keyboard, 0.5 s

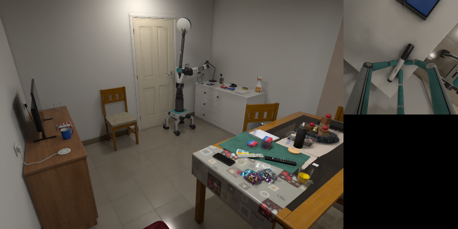R 581 904 3965, 19 98 12, -76 22 -62, 25, tips 0 -18 200, 15 9 200, -18 10 199. Base. Camera 1718, 0 37 93, 100 1 0

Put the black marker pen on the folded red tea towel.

> x21 thumb 0 -2 0 index -5 -3 -1 middle 5 -2 0
